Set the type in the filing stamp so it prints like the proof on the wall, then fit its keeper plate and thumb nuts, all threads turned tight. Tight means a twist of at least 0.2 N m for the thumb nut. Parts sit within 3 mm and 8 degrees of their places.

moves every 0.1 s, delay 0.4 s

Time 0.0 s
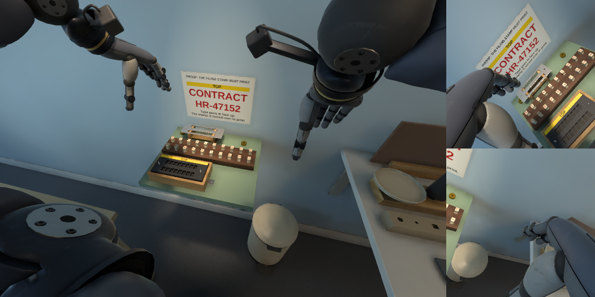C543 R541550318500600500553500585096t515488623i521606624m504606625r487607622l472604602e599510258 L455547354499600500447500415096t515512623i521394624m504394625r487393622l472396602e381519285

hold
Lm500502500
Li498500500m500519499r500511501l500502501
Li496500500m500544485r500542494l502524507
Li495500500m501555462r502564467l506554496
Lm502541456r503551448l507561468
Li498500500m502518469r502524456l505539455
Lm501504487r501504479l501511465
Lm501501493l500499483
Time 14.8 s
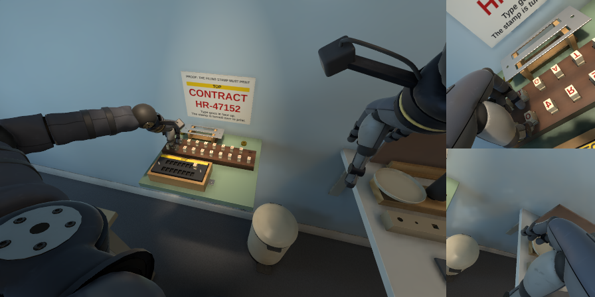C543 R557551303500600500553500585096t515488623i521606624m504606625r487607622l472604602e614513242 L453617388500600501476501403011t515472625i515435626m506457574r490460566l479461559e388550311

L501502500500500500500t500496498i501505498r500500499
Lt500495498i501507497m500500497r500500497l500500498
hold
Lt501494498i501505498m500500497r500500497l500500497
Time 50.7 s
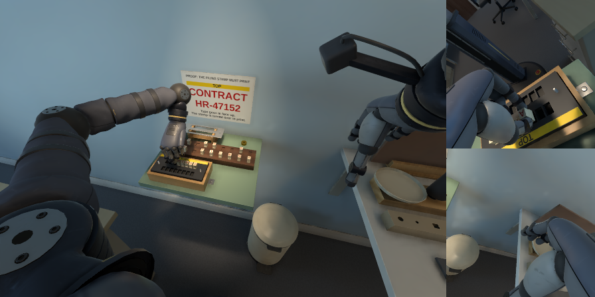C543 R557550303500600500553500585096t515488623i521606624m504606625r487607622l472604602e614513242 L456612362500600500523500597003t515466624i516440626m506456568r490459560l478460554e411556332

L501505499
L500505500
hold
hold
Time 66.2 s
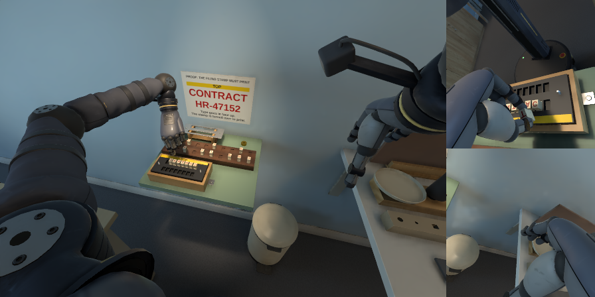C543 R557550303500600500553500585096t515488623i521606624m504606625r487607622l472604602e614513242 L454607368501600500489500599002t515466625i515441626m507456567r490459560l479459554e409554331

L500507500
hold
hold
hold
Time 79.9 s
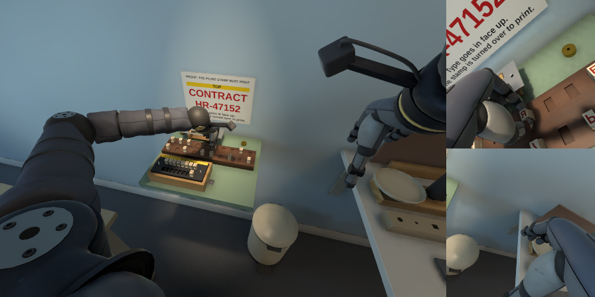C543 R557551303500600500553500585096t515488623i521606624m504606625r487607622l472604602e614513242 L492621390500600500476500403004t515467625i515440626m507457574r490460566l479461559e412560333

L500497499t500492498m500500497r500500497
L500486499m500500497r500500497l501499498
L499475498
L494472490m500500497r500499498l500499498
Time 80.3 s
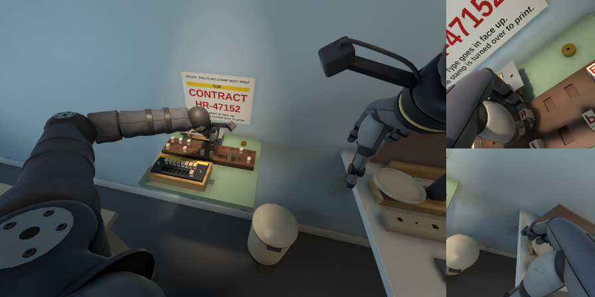C543 R557551303500600500553500585096t515488623i521606624m504606625r487607622l472604602e614513242 L492621390500600500476500403003t515467625i516442626m507456572r490460565l479461558e413560333

L489475480
L483483469
L478493461499499500500
L475499457
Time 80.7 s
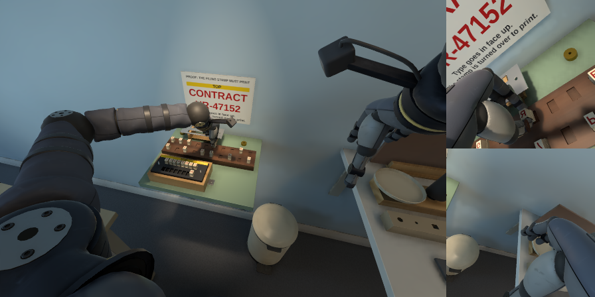C543 R557551303500600500553500585096t515488623i521606624m504606625r487607622l472604602e614513242 L492615389500600500476500403003t515466625i516441626m507456569r490460561l479460555e412558332

L475500456
L476500456
L477500458
L481502464
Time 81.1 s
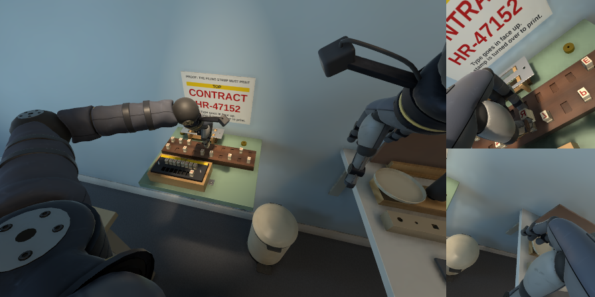C543 R557551303500600500553500585096t515488623i521606624m504606625r487607622l472604602e614513242 L484608377500600500477500403003t515466625i516441626m507456567r490459560l479460554e402555326

L486505473
L492511486
L497515496
L500511499
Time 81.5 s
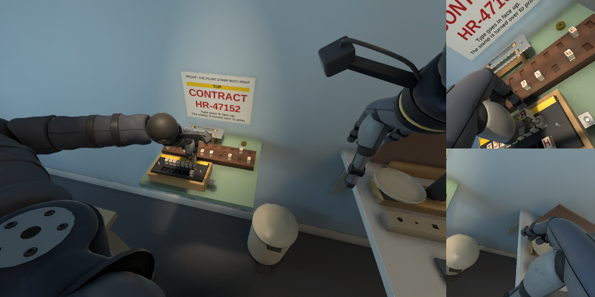C543 R557551303500600500553500585096t515488623i521606624m504606625r487607622l472604602e614513242 L474608358500600500477500403003t515466625i516441626m507456567r490459560l479460554e389551313

L500504500
hold
hold
hold
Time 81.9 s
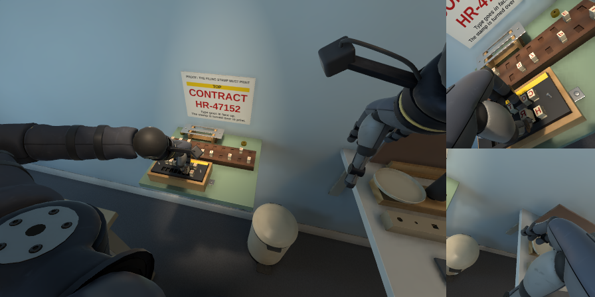C543 R557551303500600500553500585096t515488623i521606624m504606625r487607622l472604602e614513242 L469612350500600500477500403003t515466625i516441626m507456567r490459560l479460554e386549308

L501500501500498500500
L501501501500497500500
L501503501
L500504500500499500500
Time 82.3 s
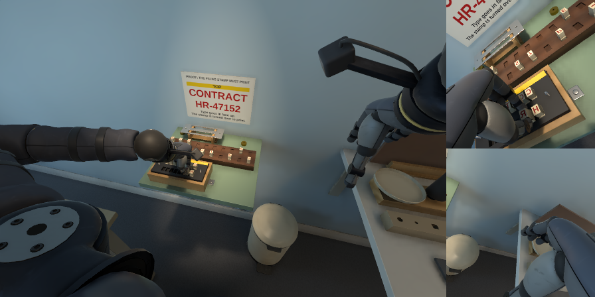C543 R557551303500600500553500585096t515488623i521606624m504606625r487607622l472604602e614513242 L469613350500600499477499403003t515466625i516441626m507456567r490459560l479460554e386549308

L500505500
L500506500
L500505500
Lt502493498r499499499
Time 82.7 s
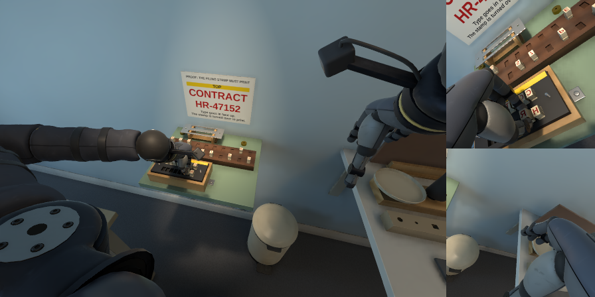C543 R557551303500600500553500585096t515488623i521606624m504606625r487607622l472604602e614513242 L470614350500600499479499402003t515466625i516441626m507456567r490459560l479460554e386550309

hold
hold
L500501500t501495499i501505498
Lt500499500i500501500
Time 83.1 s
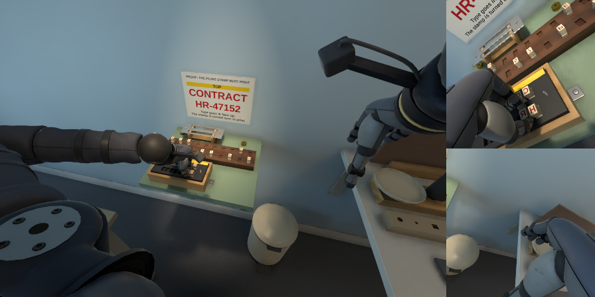C543 R557551303500600500553500585096t515488623i521606624m504606625r487607622l472604602e614513242 L470616350500600499480499402003t515466625i516441626m507456567r490459560l479460554e387550310

Lt500501500i500499500
L500499500t500502500i500497500
L500498500t500503500i500496500
L501495500t500505500i499493500m500500501r500501501l500500501
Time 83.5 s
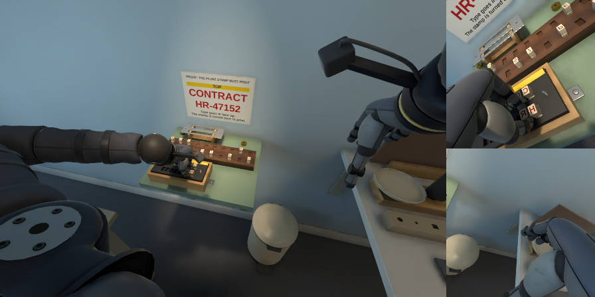C543 R557551303500600500553500585096t515488623i521606624m504606625r487607622l472604602e614513242 L470616351500600500480500402003t515467625i516442626m507456567r490458559l478459554e387550310

L503487501t500503500m500500502r500500502l500501502
L508482502i499497499m500499504r500500502l501501504
L521487506t500499499m499499504r500500502l501501504
L535495512500501501500m499499503r500500502
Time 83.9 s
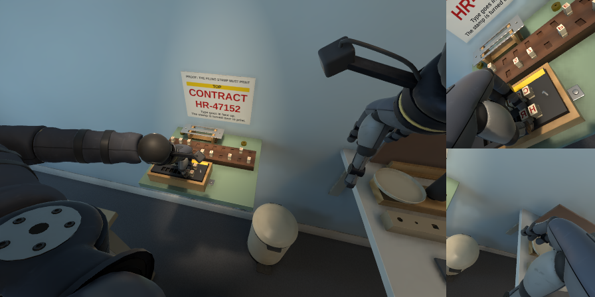C543 R557551303500600500553500585096t515488623i521606624m504606625r487607622l472604602e614513242 L470616350500600499480499402007t515469625i516439626m507456567r490458559l478459554e387550309

L545499517i500501500m500500502r500500502e538513542
L550501518500501500500i500501500m500500502r500500502l500500501e544511541
L551500517r500500502e548510537
L551500516501501500500m500500502
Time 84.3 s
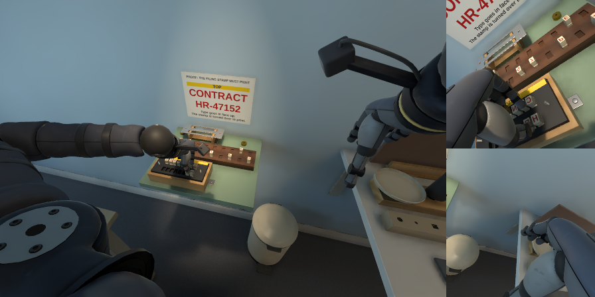C543 R557551303500600500553500585096t515488623i521606624m504606625r487607622l472604602e614513243 L474610352500600499480500402012t515472625i515434625m507456570r490459562l479461557e390551314

L552499517r500501501
L551500517500501500500m500501501r500501501
L548503516
L542506515501501499500
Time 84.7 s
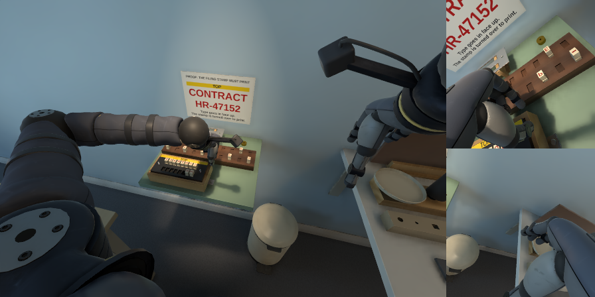C543 R557551303500600500553500585096t515488623i521606624m504606625r487607622l472604602e614513242 L495610359500600499478499402011t515471624i515435625m506456572r490459564l479461559e409557331

L528515510
L513521505e514506502
L504515502e503504500
L500505500
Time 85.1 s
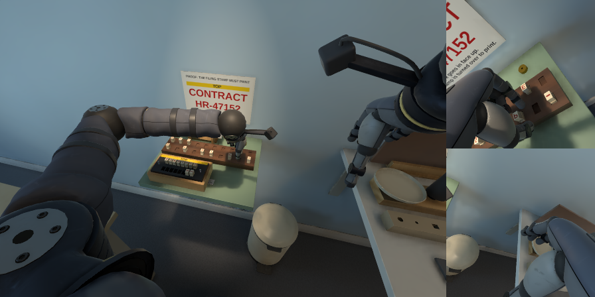C543 R557550303500600500553500585096t515488623i521606624m504606625r487607622l472604602e614513242 L518610367499600499477499403011t515471624i515435625m506457574r490460566l478461559e431560341

hold
hold
L499506500t500497500i500504500
L499512501500501500500i500505500
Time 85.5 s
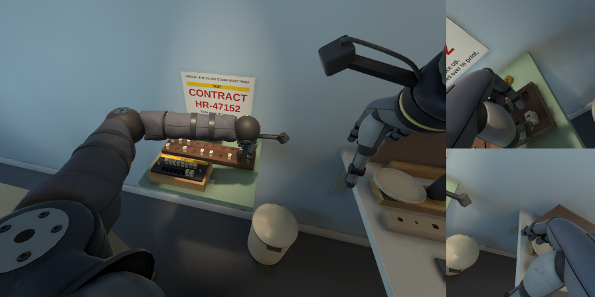C543 R557550303500600500553500585096t515488623i521606624m504606625r487607622l472604602e614513242 L526617370500600500476500403011t515471624i515435625m506457574r490460566l479461559e439563342

L499510501t500497500i501505500
Lt500497500i501505500
Lt500497500i501505500
Lt500499501i500501500
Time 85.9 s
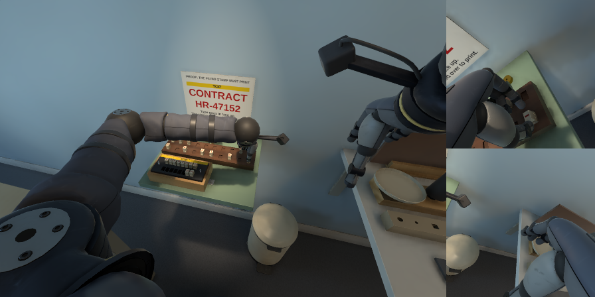C543 R557551303500600500553500585096t515488623i521606624m504606625r487607622l472604602e614513242 L526618370500600500476500403010t515471624i515435625m506457574r490460566l479461559e439564342

Lt500497499i500504498
L500499500t500495499i500505498m500500497r500500497l500500498
L500497500t501493498i501507498l501500497
L500489500500502500500m500500497r500500497
